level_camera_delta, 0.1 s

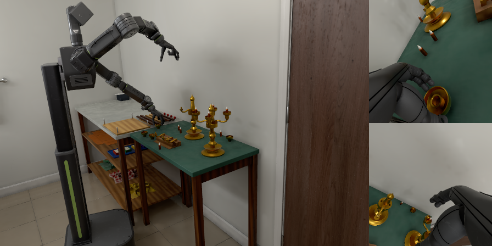R -101 143 1789, 0 100 0, 95 0 30, 81, tips 13 -11 103, 20 89 104, 5 90 105, -8 34 56, -18 33 50. L -247 657 2172, -2 100 -9, -95 0 30, 51, tips 13 -8 104, 20 -72 105, 5 -71 105, -9 -34 55, -18 -33 50. Base. Camera 695, -2 29 96, 100 6 0

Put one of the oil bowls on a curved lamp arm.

R500500500t500500500i500500500m500500500r500500500l500500500 L499506499500500500492t500495500i500504500m500505500r500500500l500500500 B500500500
